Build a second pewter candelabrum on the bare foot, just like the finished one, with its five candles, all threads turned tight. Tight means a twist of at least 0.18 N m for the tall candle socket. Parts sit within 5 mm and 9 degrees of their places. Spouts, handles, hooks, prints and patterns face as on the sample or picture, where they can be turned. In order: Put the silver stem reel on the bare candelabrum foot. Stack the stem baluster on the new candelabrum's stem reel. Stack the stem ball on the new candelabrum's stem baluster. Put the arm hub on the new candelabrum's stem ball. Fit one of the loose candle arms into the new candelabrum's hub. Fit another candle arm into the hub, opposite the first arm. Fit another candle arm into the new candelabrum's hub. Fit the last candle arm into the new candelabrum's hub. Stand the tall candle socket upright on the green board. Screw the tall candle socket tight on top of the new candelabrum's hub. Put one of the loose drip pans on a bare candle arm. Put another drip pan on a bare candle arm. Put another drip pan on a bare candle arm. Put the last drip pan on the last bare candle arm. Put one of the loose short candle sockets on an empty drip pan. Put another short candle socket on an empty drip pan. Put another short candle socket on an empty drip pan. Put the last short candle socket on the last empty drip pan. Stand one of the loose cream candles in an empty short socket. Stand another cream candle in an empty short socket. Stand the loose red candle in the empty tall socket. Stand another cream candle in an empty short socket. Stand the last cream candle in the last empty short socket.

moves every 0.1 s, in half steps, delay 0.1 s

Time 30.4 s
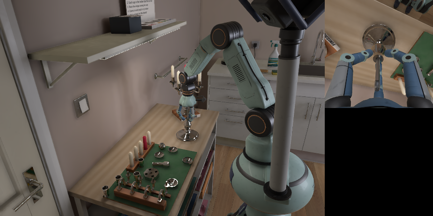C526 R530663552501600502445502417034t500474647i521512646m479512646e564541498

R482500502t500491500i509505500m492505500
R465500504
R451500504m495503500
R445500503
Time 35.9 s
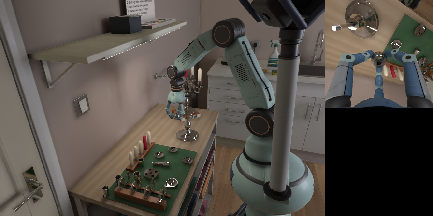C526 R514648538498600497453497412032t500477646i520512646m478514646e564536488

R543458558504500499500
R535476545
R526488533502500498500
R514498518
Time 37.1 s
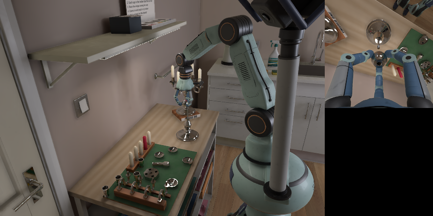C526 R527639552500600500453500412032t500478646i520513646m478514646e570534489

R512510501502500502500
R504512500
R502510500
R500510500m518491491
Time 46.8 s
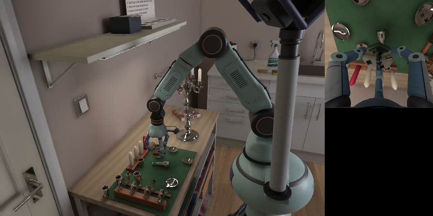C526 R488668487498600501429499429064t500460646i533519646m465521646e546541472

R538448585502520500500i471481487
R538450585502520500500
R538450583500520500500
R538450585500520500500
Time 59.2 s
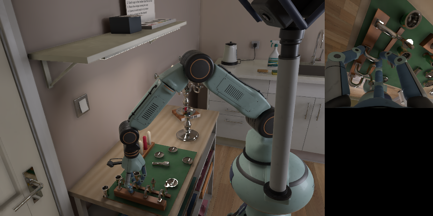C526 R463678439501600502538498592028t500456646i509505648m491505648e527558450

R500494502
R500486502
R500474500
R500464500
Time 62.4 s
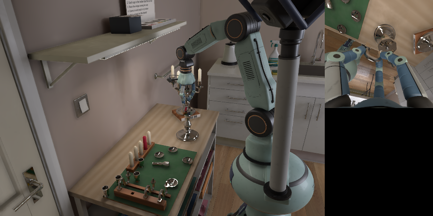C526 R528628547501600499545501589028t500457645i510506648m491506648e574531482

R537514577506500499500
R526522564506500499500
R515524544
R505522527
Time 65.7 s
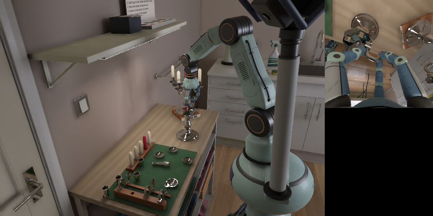C526 R536641565504599510548489587028t500458645i510506648m491507648e571535493

R500510500
R500508500
hold
R500500500
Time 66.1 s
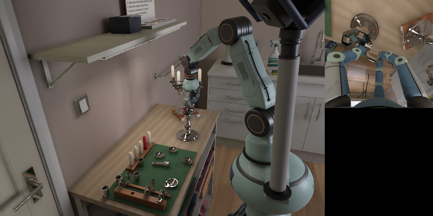C526 R536643565504599510548489587028t500458645i510507649m491507648e571536494

hold
R500500500
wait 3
Rt500497501i501500500m499500500
Rt500493500i506503500m495503500
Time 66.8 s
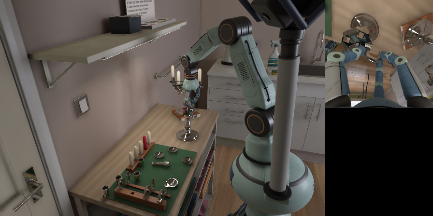C526 R536642565504599510548489587028t500458645i510507649m491507648e571536494

Rt500490500i505503500
Ri505503500m495503500
Rt500498500i502501499m496502499
R500500498t500501501i500500499m498500499
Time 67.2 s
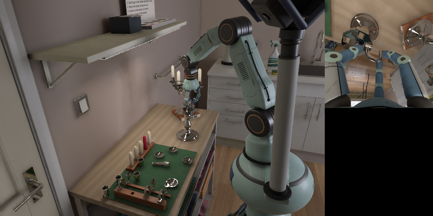C526 R536643565504599510548489587040t500451645i515509649m486509648e571536494

Rt500504502
Rt500505502i499499500
Rt500505501m501500500
Rt500499500i500499500m500500501
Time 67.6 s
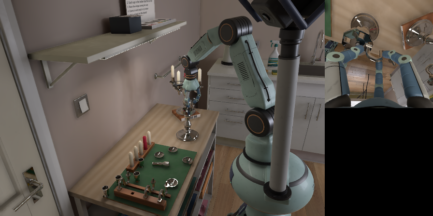C526 R536643565504599510548489587039t500454647i515510648m484510647e571536493

Rt500495500i501500500m499500500
Ri502501499m499500499
Rt500496500
R500498500t500494499
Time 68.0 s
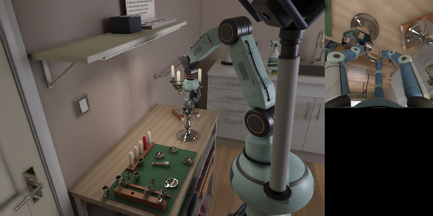C526 R536643565504599510548489587040t500453647i515509647m484509647e571536493

R500482500t500492499
R500466500t500491499
R498458498t500496500
R497460494t500502501
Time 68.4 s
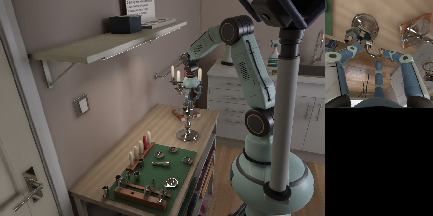C526 R536638565504599510548489587047t500444646i516510647m484510647e572535492

R491470475t500505501
R483482456498498500500
R476494431
R470502414496498498500
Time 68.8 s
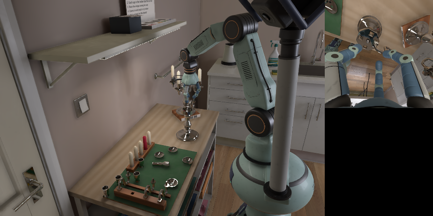C526 R534632558504599510547489588044t500448647i516510647m484510647e574532487

R468510403t500501500
R464516399496498500500
R464520397496496501500
R466522397
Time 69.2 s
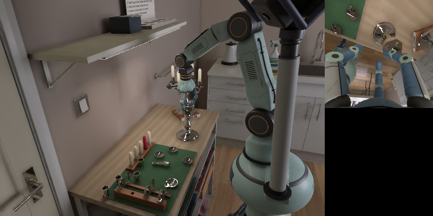C526 R526635536505600508546490588044t500449647i516510647m484510647e575529477

R466524397496498500500
R464524397496498500500
R464526399
R466526399496498501500
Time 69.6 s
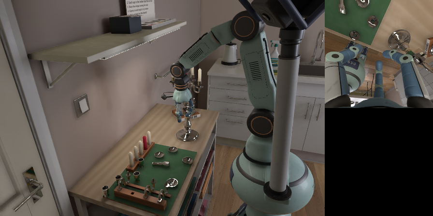C526 R519640514505600507544491589043t500449647i516510647m484510647e576528471

R466526399496496501500
R466528399
R466530397498498502500
R468530397496498501500
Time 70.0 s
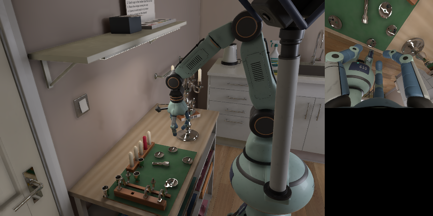C526 R512646492505600506542492590043t500449647i516510647m484510647e573528467

R466530399496498501500
R466532399
R466532399498498502500
R466532399
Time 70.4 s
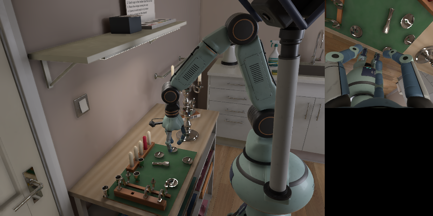C526 R505653470504600505541494591043t500449647i516510647m484510647e567530463

R466534399496498501500
R468536399496498501500
R468536401498498504500
R469536406
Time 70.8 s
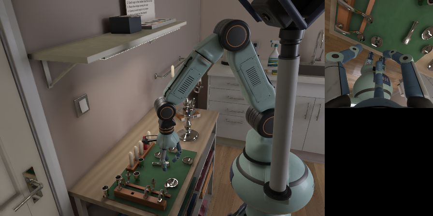C526 R499660448503600504540495592043t500449647i516510647m484510647e557534457

R472534416498498502500
R477530429498498502500
R482524447
R489518462
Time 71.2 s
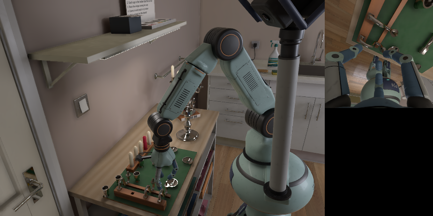C526 R493667430502600504538496592043t500449647i516510647m484510647e548539448

R494510481
hold
hold
hold
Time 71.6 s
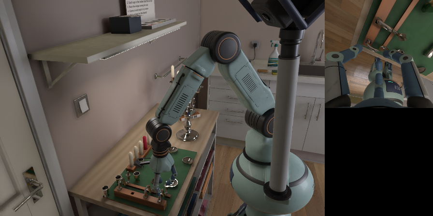C526 R492668427502600503538496592043t500449647i516510647m484510647e546541445

R496510501500498504500
R494520503499496506500
R496530503500496504500
R498536502
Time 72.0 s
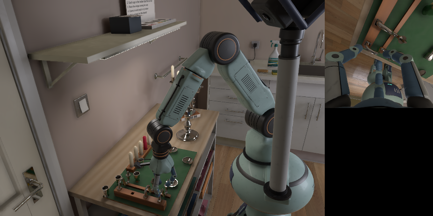C526 R491671427499600503537498593043t500449647i516510647m484510647e545542445

R500534500
R500526500
R500514500
hold
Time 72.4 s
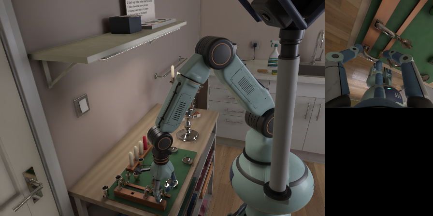C526 R491678427499600503536498593043t500449647i516510647m484510647e541545444

hold
Rt500507500i495497501m505497501
hold
Rt500506500
Rt500506499i494496499m506496499
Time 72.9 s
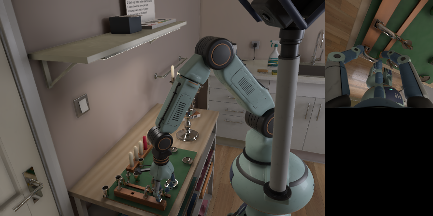C526 R491678427499600503536498593035t500454647i513508648m487508648e540545444

Rt500509499i494497499m505497499
Rt500511498m507496498
Rt500513498i497498499m507495498
Rt500514497i495497497m507494497
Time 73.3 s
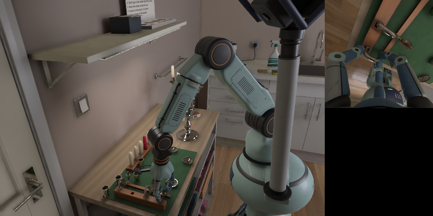C526 R491678427499600503536498593029t500455647i509506648m490507648e540545444

Rt500515497i493495496m508493496
Rt500515497i491494495m509491494
Rt500516497i490493494m509490494
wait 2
R502494502
R502486502
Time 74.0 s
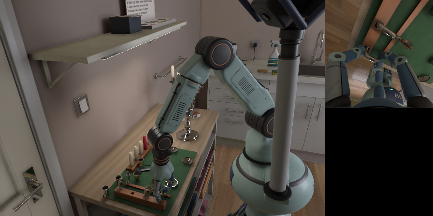C526 R491678427499600503536498593028t500456647i509505647m490506648e540545444

R500474502
R500464500
R500456500
R500454502500498500500
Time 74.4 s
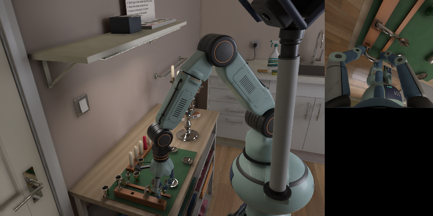C526 R491673427499600503536498593028t500457647i509505647m490506649e543543445

R504460513500486500500
R509466527502474498500
R514468548502460498500
R518468563500448496500
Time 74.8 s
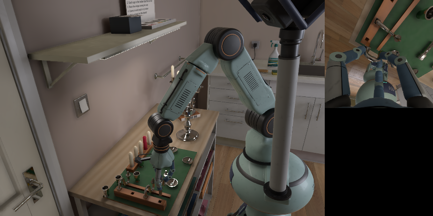C526 R492664430499600503527497596028t500457647i509505647m490506649e549539448

R521466573500440496500
R522466579502438496500
R522466581502436496500
R524468582502434496500
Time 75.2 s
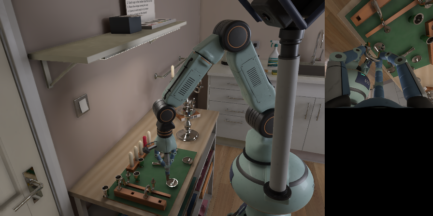C526 R497657445499600504485496599028t500457647i509505647m490506649e558533455

R524468582500434496500
R524470582500434496500
R524470584500434496500
R524472584500434496500
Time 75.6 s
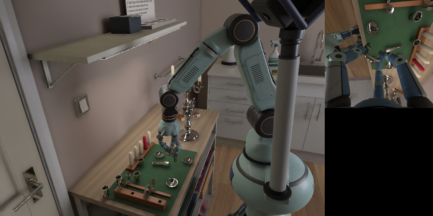C526 R502651463500600504440497580028t500457647i509505647m489506649e567530461

R522472583500434496500
R522474585500434498500
R522474585500434498500
R524474586500434498500
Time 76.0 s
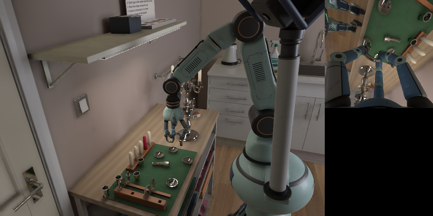C526 R507645482500600503409498542028t500457647i509505647m489506649e573528465

R522476585500434498500
R522478585498434498500
R522480585498434498500
R522480587498434498500
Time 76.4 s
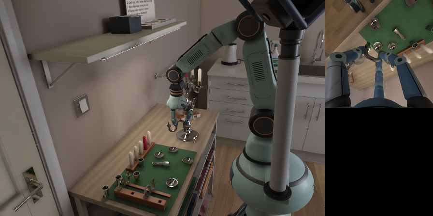C526 R512639500499600502400499495028t500457647i509505647m489506649e576527468

R522482587498434500500
R522484587498434502500
R522486585500436502500
R522488583500436502500
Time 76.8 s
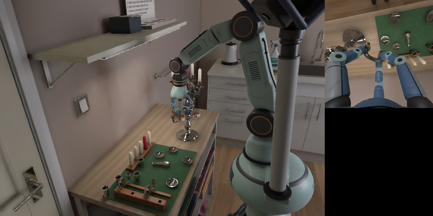C526 R517636519499600499414498448028t500457647i509505647m489506649e575528473

R521492573498444502500
R516498562498454500500
R512500546500466500500
R510502531502474502500
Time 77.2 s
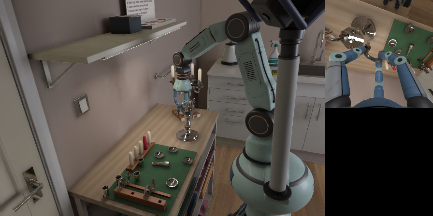C526 R521634535499600497443496418028t500457647i509505647m489506649e573530480

R506500515
R503500504500496500500
hold
hold
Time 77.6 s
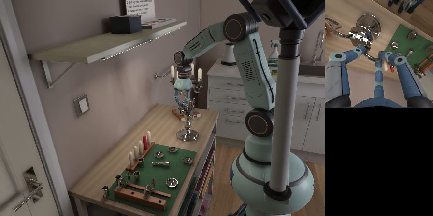C526 R522634539498600497453496412028t500457647i509505647m489506649e573531482

hold
R504498502495500507500
R507498507490500515500
R505502507490500513500
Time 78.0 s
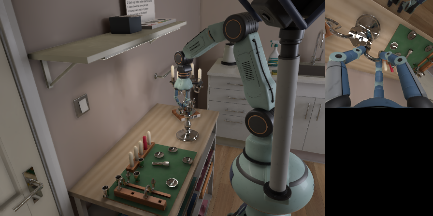C526 R523634540496600495453494412028t500457647i509505647m489506649e573531482

R502506502
R500510498
R500510498
R500510500
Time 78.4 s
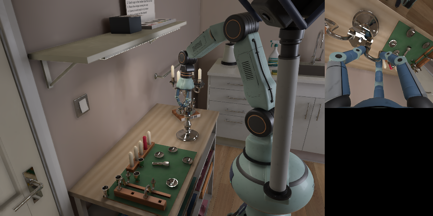C526 R523635540491599491454488412028t500457647i509505647m489506649e573531484

R500510500
R500510500
R500508498
R500508498
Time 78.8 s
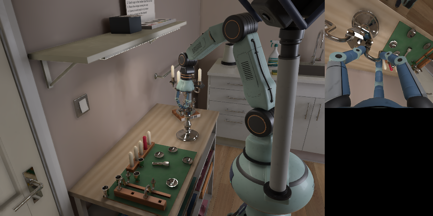C526 R523638540491599491454488412028t500457647i509505647m489506649e573532485

R500510500
R500510500
R500510500
R500510498
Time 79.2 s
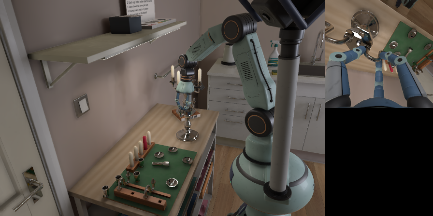C526 R523640540491599491454488412028t500457647i509505647m489506649e572532486

R500510498
hold
Rt500499500i498498499m505497497
Rt500498500i496496498m506496496
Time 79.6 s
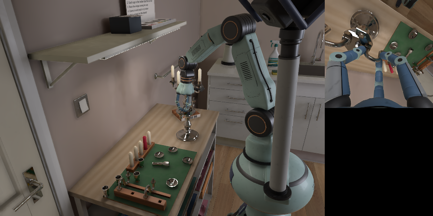C526 R523642540491599491454488412028t500458647i509506648m489506649e572533486

Rt500498500i494495497m508495496
Ri492493495m510493495
Rt500502500i490493494m510493494
Rt500505500i489494494m511494494
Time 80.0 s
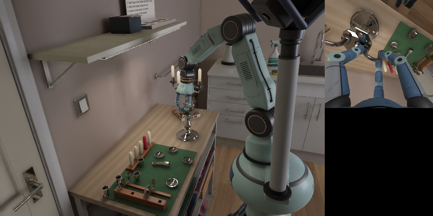C526 R523642540491599491454488412029t500454647i509504648m490505648e572533486

hold
Rt500493500i505503500m495503500
Rt500489499
Rt500486499m495503500
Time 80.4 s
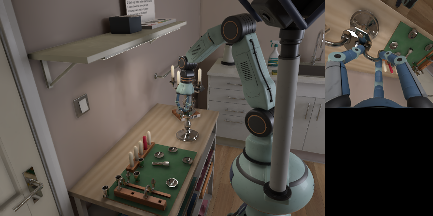C526 R523642540491599491454488412030t500454647i509504647m489505648e572533486

Rt500494499i505502499m494503500
Rt500495500i504502500m498501500
R501500504t500497501i502501501m500500501
Rt500498501
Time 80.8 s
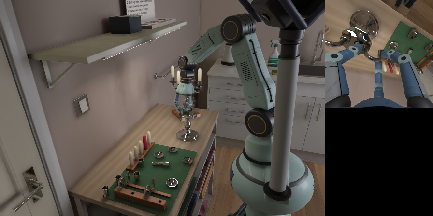C526 R523642539491599491454487412042t500449646i515507647m483509648e572533486

Rt500499502
Rm501499500
hold
hold
R500484500t500497499
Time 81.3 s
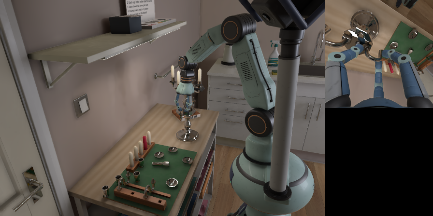C526 R523642540491599491454488412040t500451648i516508648m485508649e572533486

R500466500t500496498
R498454498498506500500t500498498m500501499
R495454491498514498500t500500499i500501499
R487466472499528496500t500501500i500502499m498502499
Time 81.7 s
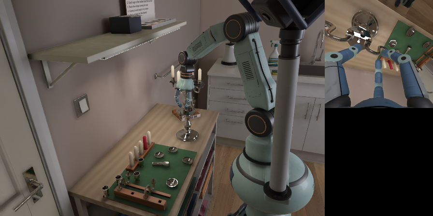C526 R523634539491599491451487414042t500448646i516508648m485508648e573531484

R480484453497540494500m499501499
R472496436497554492500m499501499
R467506423497562492500
R466512419497566492500t500501500
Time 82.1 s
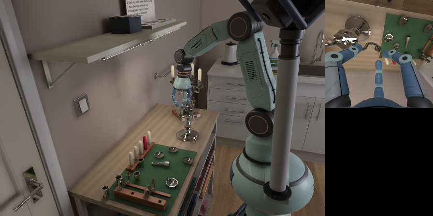C526 R518631528493599492424490435043t500449646i516509647m484509647e575529478

R466516419497568492500
R464520419497568492500
R464524419497568492500
R466526417497568494500
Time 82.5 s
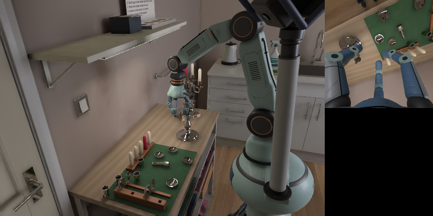C526 R511635511496600494402494480043t500450646i516509647m484509647e575528472

R464526417499570494500
R464528417501570494500
R464530419501568494500
R464530419500568496500
